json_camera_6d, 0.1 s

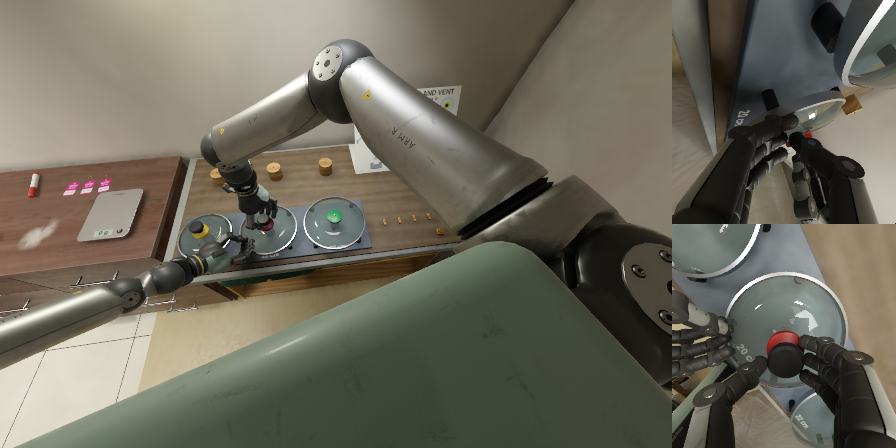R -237 -16 729, 0 50 86, 33 -81 48, 39, tips 0 -28 145, 23 25 147, 0 29 147, -23 25 146. L -290 67 726, 49 -27 83, -51 -86 3, 0, tips 0 15 143, 23 6 142, 0 -3 145, -23 -1 146. Base. Camera 739, 0 -51 -86
{"right": {"position": [-0.237, -0.016, 0.729], "rotation": [-0.943, -0.290, 0.165, 0.333, -0.813, 0.477], "gripper": 0.039, "thumb": [0.000, -0.028, 0.145], "index": [0.023, 0.025, 0.147], "middle": [0.000, 0.029, 0.147], "ring": [-0.023, 0.025, 0.146]}, "left": {"position": [-0.290, 0.067, 0.726], "rotation": [-0.707, 0.433, 0.559, -0.508, -0.861, 0.026], "gripper": 0.000, "thumb": [0.000, 0.015, 0.143], "index": [0.023, 0.006, 0.142], "middle": [0.000, -0.003, 0.145], "ring": [-0.023, -0.001, 0.146]}, "base": [0.000, 0.000, 0.000]}

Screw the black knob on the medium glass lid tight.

{"right": {"position": [-0.237, -0.016, 0.730], "rotation": [-0.943, -0.291, 0.165, 0.334, -0.813, 0.478], "gripper": 0.022, "thumb": [0.000, -0.013, 0.139], "index": [0.023, 0.019, 0.144], "middle": [0.000, 0.019, 0.144], "ring": [-0.023, 0.019, 0.144]}, "left": {"position": [-0.289, 0.067, 0.729], "rotation": [-0.707, 0.436, 0.558, -0.508, -0.861, 0.029], "gripper": 0.000, "thumb": [0.000, -0.004, 0.133], "index": [0.023, 0.008, 0.141], "middle": [0.000, 0.006, 0.141], "ring": [-0.023, 0.009, 0.141]}, "base": [0.000, 0.000, 0.000]}
